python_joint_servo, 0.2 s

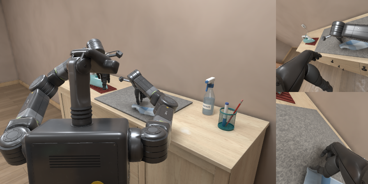R joints 97 17 -65 56 42 -86 53, 736 -181 35, -2 0 -100, 92 -38 -2, 20, tips 15 23 124, 16 72 125, 6 44 75, -10 40 66, -21 39 60. L joints 116 9 -58 90 66 -116 69, 504 -8 236, 0 0 -100, -100 0 0, 96, tips 15 12 123, 21 -106 124, 4 -106 125, -13 -107 122, -28 -104 102. Torso joints 161. Camera -501 -185 566, 94 1 -35, 1 -100 -2
right.servo_j([1.687, 0.304, -1.126, 0.969, 0.739, -1.503, 0.932])
right.gripper.move(0.020)
right.move_thumb(0.015, 0.023, 0.124)
right.move_index(0.016, 0.072, 0.125)
right.move_middle(0.006, 0.044, 0.075)
right.move_ring(-0.010, 0.040, 0.066)
right.move_little(-0.021, 0.039, 0.060)
left.servo_j([2.028, 0.160, -1.015, 1.572, 1.144, -2.024, 1.203])
left.gripper.move(0.096)
left.move_thumb(0.015, 0.012, 0.123)
left.move_index(0.021, -0.106, 0.124)
left.move_middle(0.004, -0.106, 0.125)
left.move_ring(-0.013, -0.107, 0.122)
left.move_little(-0.028, -0.104, 0.102)
torso.move(0.161)

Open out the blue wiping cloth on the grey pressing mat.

right.servo_j([1.717, 0.331, -1.105, 1.033, 0.754, -1.572, 0.935])
right.gripper.move(0.024)
right.move_thumb(0.015, 0.021, 0.124)
right.move_index(0.015, 0.074, 0.125)
right.move_little(-0.021, 0.039, 0.059)
